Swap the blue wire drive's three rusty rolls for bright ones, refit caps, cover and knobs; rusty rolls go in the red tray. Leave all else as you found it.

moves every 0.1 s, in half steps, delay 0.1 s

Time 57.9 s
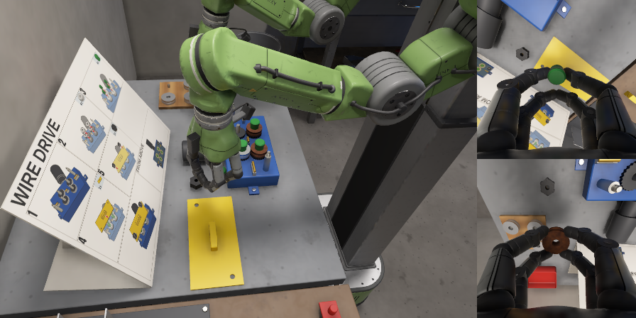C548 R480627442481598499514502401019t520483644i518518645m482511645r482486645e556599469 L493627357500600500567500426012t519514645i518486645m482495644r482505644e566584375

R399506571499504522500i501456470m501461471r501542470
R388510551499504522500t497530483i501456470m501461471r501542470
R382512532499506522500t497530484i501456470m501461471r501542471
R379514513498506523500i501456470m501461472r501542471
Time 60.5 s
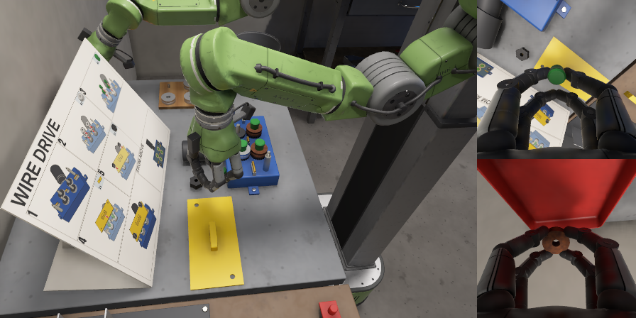C548 R398639451436577500501501400019t520483644i518518645m482511645r482487645e514582466 L493627357500600500567500426012t519514645i518486645m482495644r482505644e566584375

R504524498500510500500i503455468m503461472r503541471
R503532500t497530484i503455468m503461472r503541471
R504534501i503455468m503461472r503541471
R503532502i503455468m503461472r503541471
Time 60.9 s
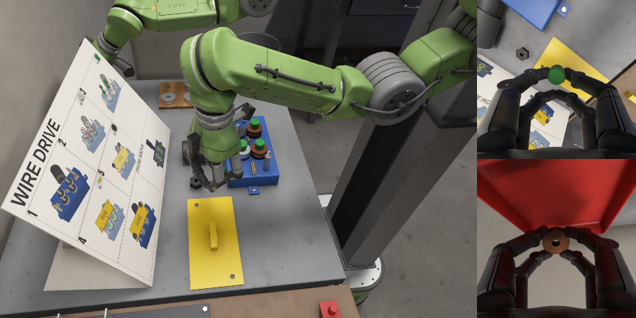C548 R398644450436577504494500400019t520483644i518518645m482511645r482487645e513581464 L493627357500600500567500426012t519514645i518486645m482495644r482505644e566584375

R503526502i503455468m504461472r504541471
R504518501i503455468m504461472r504541471
R504508501i503455468m504461472r504541471
Ri503455468m504461472r504541471
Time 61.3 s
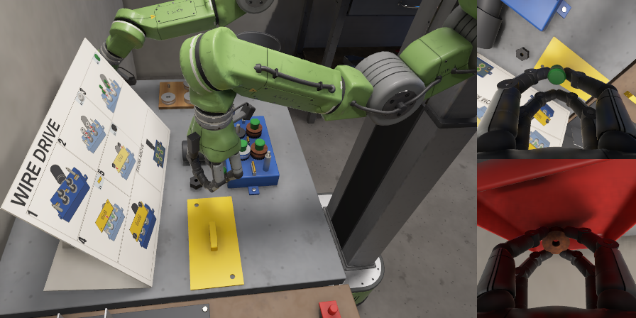C548 R398651451436577504494500400019t520483645i518518645m482511645r482487645e511579464 L493627357500600500567500426012t519514645i518486645m482495644r482505644e566584375

Ri504455468m504461473r504541472
Ri504455468m504461473r504541472
Ri504455468m504461473r504541471
Ri504455468m504461473r504541471
R506496502i504455467m504461472r504541471
R505498503i504455467m504461472r504541471
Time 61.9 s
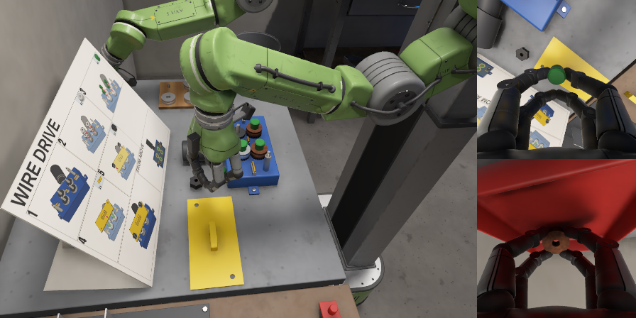C548 R398651451436577504494500400019t520482645i518518645m482511645r482487645e511578464 L493627357500600500567500426012t519514645i518486645m482495644r482505644e566584375

Ri504455467m504462472r504541471
R503496502t497530484i504455467m504462473r504541471
Ri504455467m504462473r504541471
Ri504455467m504462473r504541471
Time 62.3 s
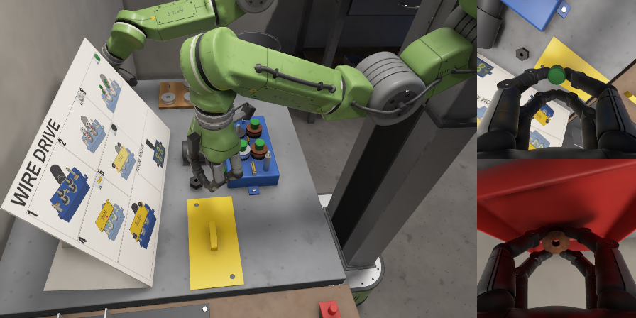C548 R399651451436577504494500400019t519482645i518518645m482511645r482487645e511579464 L493627357500600500567500426012t519514645i518486645m482495644r482505644e566584375

Rt499516493i503474487m503478489r503523488
Rt501500500i500499500m500499500r500501500
Rt500499500i500501500m500501500r500499500
Rt500499500i500501500m500501500r500499500
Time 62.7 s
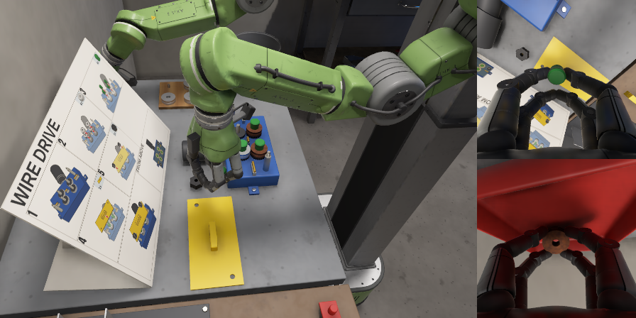C548 R399651451436577504494500400022t520481645i518519645m482513646r482485646e511579464 L493627357500600500567500426012t519514645i518486645m482495644r482505644e566584375

Rt499499499i500501499m500501499r500499499
Rt499498500i500501500m500502500r500498500
Rt499498500i500502500m500502499r500497500
Rt500498500m500502499r500497500
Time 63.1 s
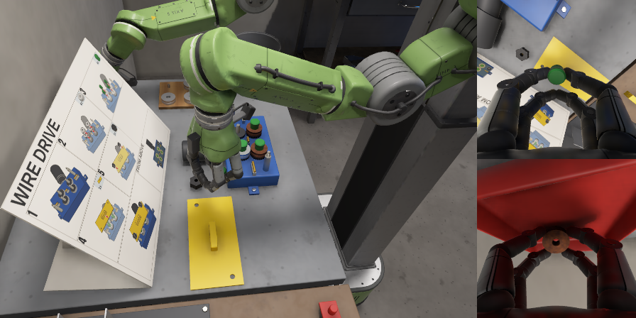C548 R399651451436577504494500400028t519478645i518522645m482515646r482483645e511579464 L493627357500600500567500426012t519514645i518486645m482495644r482505644e566584375

hold
R504498501m500504500r500497500
R507492500t499500501i500501501m500507502r500495501
R510478500t499500501m500507502
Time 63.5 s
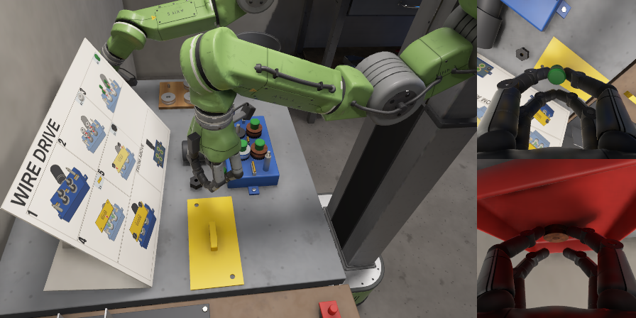C548 R399651451436577504494500400030t520476645i518523645m482518645r482480645e511579464 L493627357500600500567500426012t519514645i518486645m482495644r482505644e566584375

R519462501t499499501i500502501r500496501
R529450501
R549450500500500493500m500502500
R576454500502496480500
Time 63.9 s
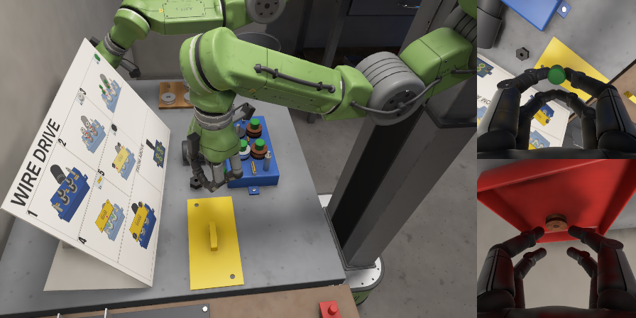C548 R403642451436577504494500400033t518476646i518524646m482524647r482476646e518585465 L493627357500600500567500426012t519514645i518486645m482495644r482505644e566584375

R596466499503494468500 Lt500473485i501541472
R605484500502492462500
R606498502502492460500
R606504502502492460500
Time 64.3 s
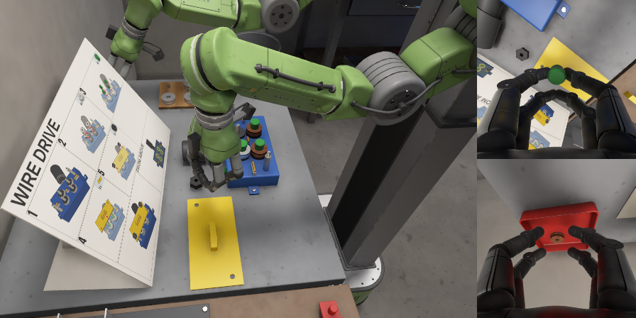C548 R425637451455589502500502400033t518476646i518525646m482525647r482475646e527592467 L493627357500600500567500426012t519514645i518486645m482495644r482505644e566584375

R608506500502490460500
R606510502502490460500
R595516501500490458500
R575520501500490458500
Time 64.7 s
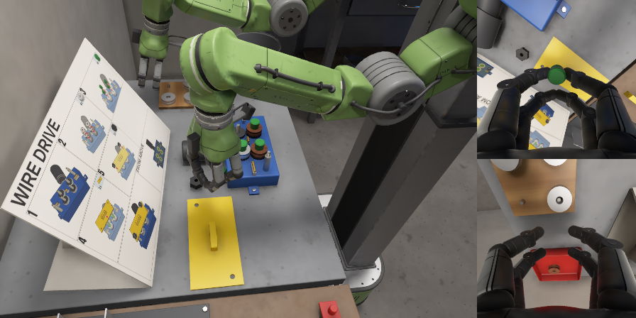C548 R448639451481598501508502400033t518476646i518525646m482525647r482475646e533594468 L493627357500600500567500426012t519514645i518486645m482495644r482505644e566584375

R548516502501494467500
R520508499500498483500
R506502499
hold
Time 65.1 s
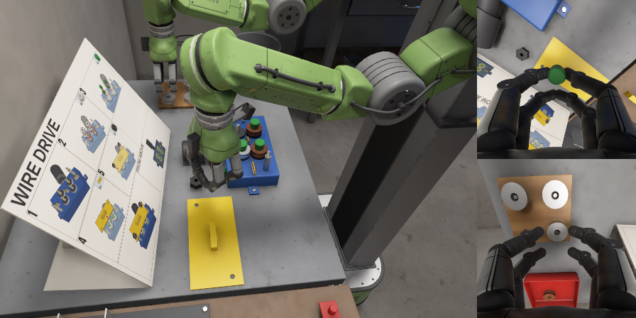C548 R457642451499600500511500401033t518476646i518525646m482525647r482475646e531593468 L493627357500600500567500426012t519514645i518486645m482495644r482505644e566584375

hold
R500506500501498498500
R498516499
R498524499
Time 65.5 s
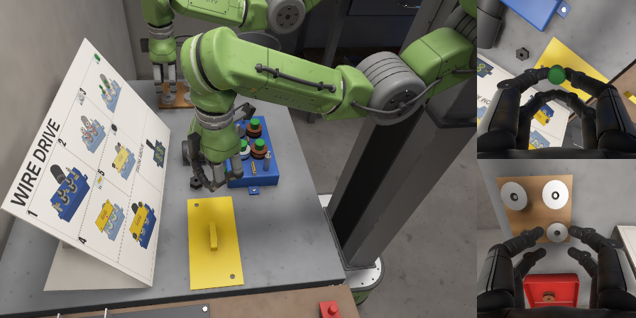C548 R456643451500600500512500401033t518476646i518525646m482525647r482475646e531593468 L493627357500600500567500426012t519514645i518486645m482495644r482505644e566584375

R500528500
R502528501
R504528501
R504524501
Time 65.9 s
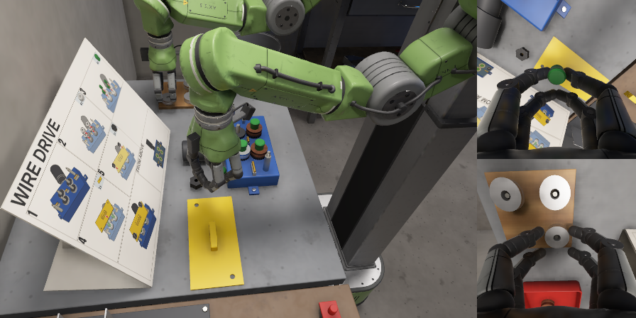C548 R456649450501600501512500401033t518476646i518525646m482525647r482475646e531593468 L493627357500600500567500426012t519514645i518486645m482495644r482505644e566584375

R502516501
hold
hold
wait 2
R502500501t500501500i500498500m500498500r500502500
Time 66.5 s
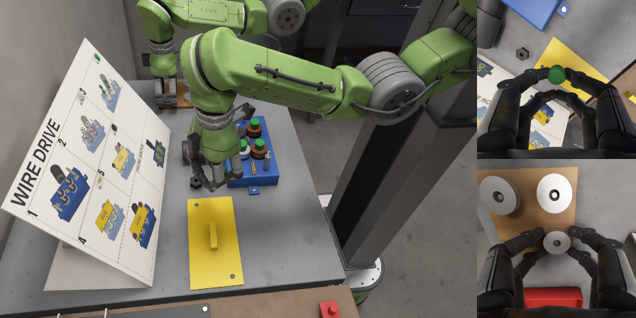C548 R456652450500600500512500401033t518476646i518525646m482525646r482475646e531594468 L493627357500600500567500426012t519514645i518486645m482495644r482505644e566584375

R503502500500498500500t500507500i500492500m500492500r500508500
Rt500511500i500489500m500488500r500511500
Rt500502500i500496499m500495499r500504499
Rt500512495i500481492m500482492r500518492
Rt500524487i500463479m500466480r500535479
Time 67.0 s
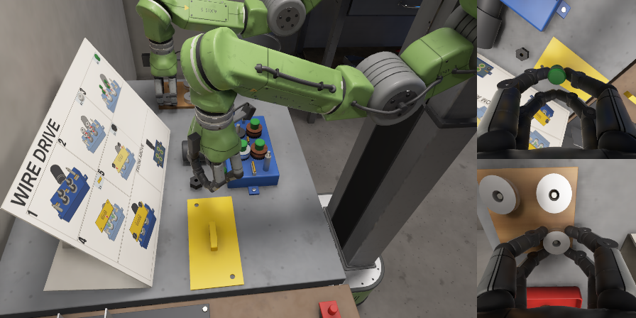C548 R456652450500600500513500401023t519481647i518520647m482519647r482481647e531594468 L493627357500600500567500426012t519514645i518486645m482495644r482505644e566584375

Rt500528484i500460475m500462477r500539476 Li501541472
Rt499521490i500469483m500473486r500530484 Li501541472
R502498501r500530484 Li501541472
R502496501t498519491 Li501541472
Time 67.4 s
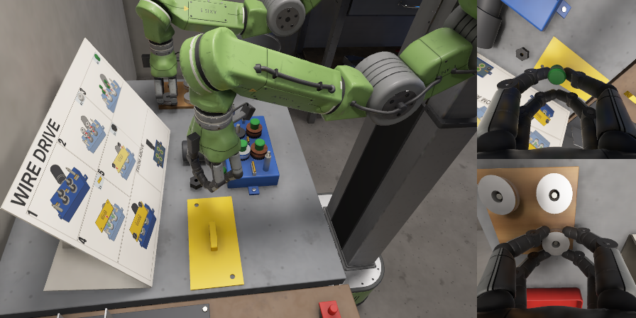C548 R456653450501600500513500401016t520484644i518516645m482514644r482484645e531594468 L493627357500600500567500426012t519514645i518486645m482495644r482505644e566584375

R502484501 Li501541471
R502470501 Li501541471
R506454499 Li501541472
R513440492t498521490i500467482m500472485r500532482 Li501541472
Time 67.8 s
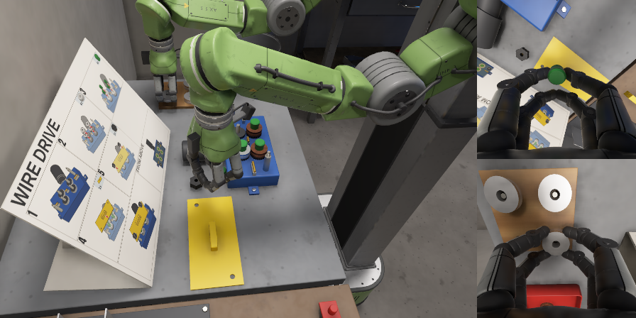C548 R456650450500600500513500401016t520484644i518516645m482514644r482484645e531594468 L493627357500600500567500426012t519514645i518486645m482495644r482505644e566584375

R532426476500498500500t498524487i500463478m500468481r500536478 Li501541472
R553420459t498527485i500460474m500464477r500540474 Li501541472
R571428445501496498500t498528484i501458472m501462475r501542472 Li501541472
R582444435 Li501541472
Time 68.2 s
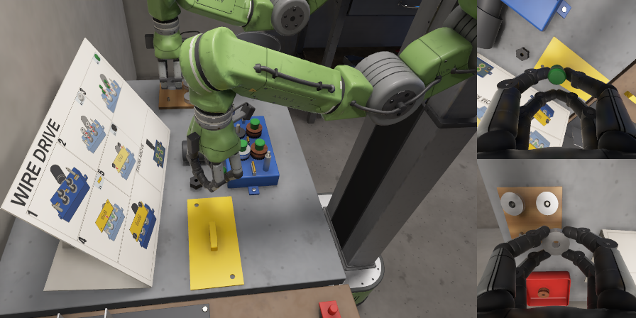C548 R462635446500600500514500401016t520484644i518516645m482514644r482484645e534593466 L493627357500600500567500426012t519514645i518486645m482495644r482505644e566584375

R588466430500498497500i501458472m501462475 Li501541472
R593484426500496497500 Li501541472
R596496426500496497500 Li501541472
R596500426 Li501541472
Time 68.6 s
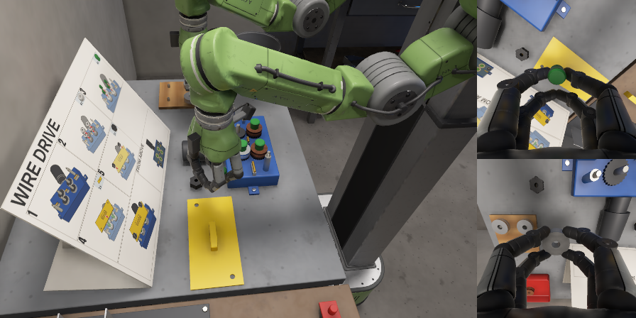C548 R481627431500600501517501401016t520485644i518516645m482514644r482484645e545592463 L493627357500600500567500426012t519514645i518486645m482495644r482505644e566584375

R593500426498496499500 Li502541472
R589504433 Li502541472
R566520451500498497500 Li502541472
R541534470 Li502541472
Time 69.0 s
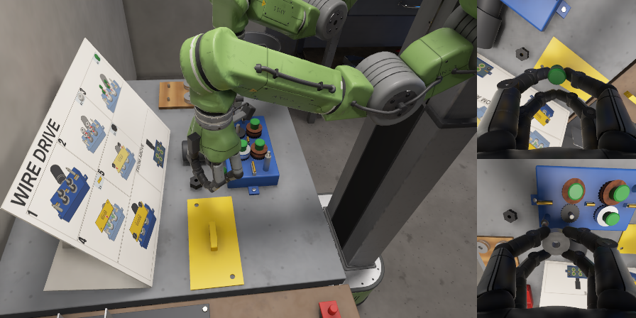C548 R500627415499600500519501402016t520485644i518516645m482514644r482484645e555593462 L493627357500600500567500426012t519514645i518486645m482495644r482505644e566584375

R518526488 Li502541472
R507508497 Li502541472
Li502541472
Ri501458472m501462475r501541472 Li502541472
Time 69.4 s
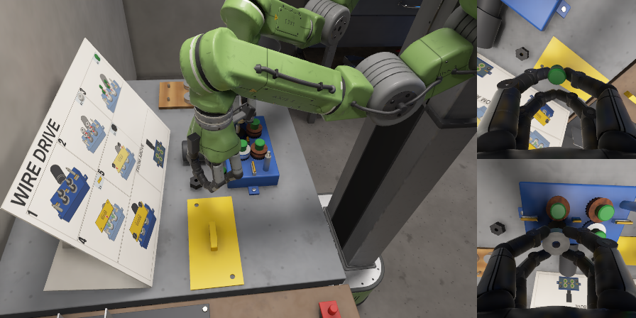C548 R505632411500600501519501402016t520485644i518516645m482514644r482484645e557596461 L493627357500600500567500426012t519514645i518486645m482495644r482505644e566584375

Ri501458472m501462475r501541472 Li502541472
Ri501458472m501462475r501541471 Li502541472
R502500501i501458472m501462475r501542471 Li502541472
Ri501458472m502462475r501542471 Li502541472
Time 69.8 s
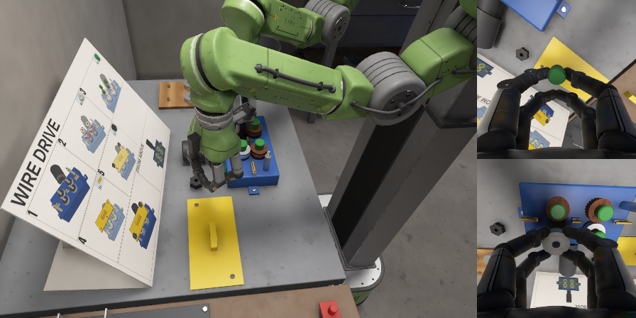C548 R506632411501600500519500402016t520485644i518516645m482514644r482484645e557596461 L493627357500600500567500426012t519514645i518486645m482495644r482505644e566584375

Ri502458472m502462475r502541471e509464511 Li502541472
Ri502458472m502462475r502541471 Li502541472
Ri502458472m502462475r502542471 Li502541472
R502500501i502458472m502462475r502542471 Li502541472
R502504501i502458472m502462475r502542471 Li502541472
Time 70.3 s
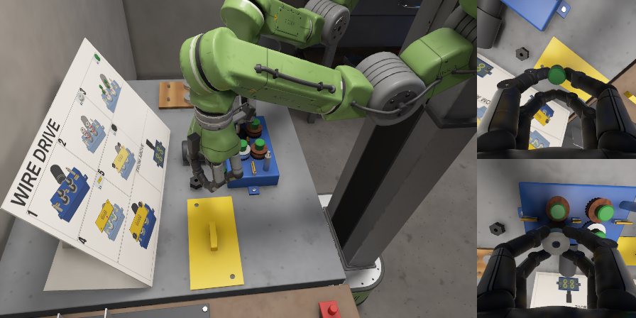C548 R506632411501600500519500402016t520485644i518516645m482514644r482484645e557596461 L493627357500600500567500426012t519514645i518486645m482495644r482505644e566584375

R502510501i502458472m502462475r502542471 Li502541472
R500514500i502458472m502462475r502542471 Li502541472
R502516501i502458472m502462475r502542471 Li502541472
R502516501i502458472m502462475r502542471e502504504 Li502541472
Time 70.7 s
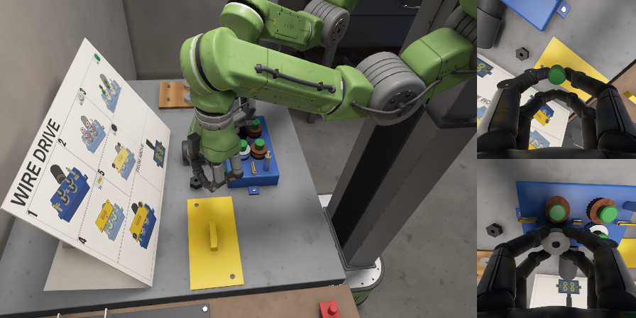C548 R505635411501600500519500402016t520485644i518516645m482514644r482484645e557598461 L493627357500600500567500426012t519514645i518486645m482495644r482505644e566584375

R502516501i502458472m502462475r502542471e504502505 Li502541472
R503516502i502458472m502462475r502542471 Li502541472
R503518502i502458472m502462475r502542471 Li502541472
R502516501i502458472m502462475r502542471 Li502541472
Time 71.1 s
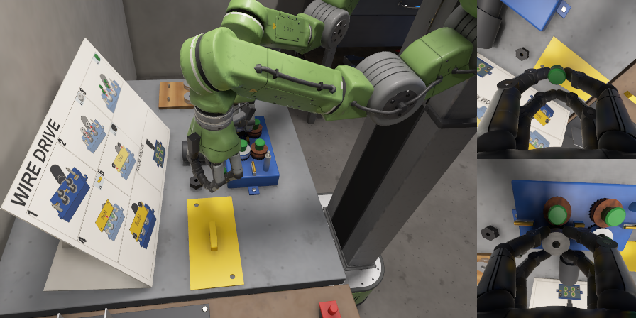C548 R505639411501600500519500402016t520485644i518516645m482514644r482484645e558599462 L493627357500600500567500426012t519514645i518486645m482495644r482505644e566583375

R502510501i502458472m502462475r502542471 Li502541471
R500504503i502458472m502462475r502542471 Li502541471
Rt497527484i502458472m502462475r502542471 Lt499473486i502541472
Ri502458472m503462475r502542471 Li502541472
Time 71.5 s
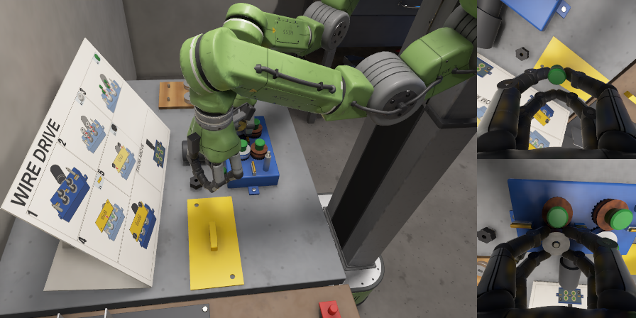C548 R505642411501600500519500402016t520485644i518516645m482514644r482484645e558600462 L493627357500600500567500426012t519514645i518486645m482495644r482505644e566583375

Ri502458472m503462475r502541471 Li502541471
Ri502458472m503462475r502541471 Li502541472
Ri503458472m503462476r503541472 Lt501472485i502541472
R502500501t499521489i502466481m502470483r502533481 Li502541472
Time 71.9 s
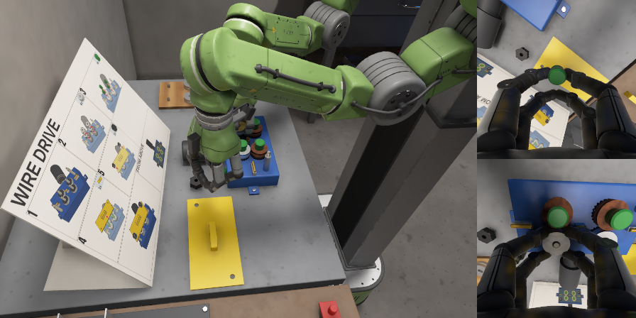C548 R505642411501600500519500402016t519485644i518516645m482514644r482485645e558600462 L493627357500600500567500426012t517515645i518486645m482495644r482505644e566583375

Rt499508497i501487495m501489496r501512495 Li502541472
R502498501500498500500t500499500i500500501m500501500r500499500 Li502541472
Ri500501500r500499500 Li502541472
Rt500499500i500501500m500501500r500499500 Li502541472
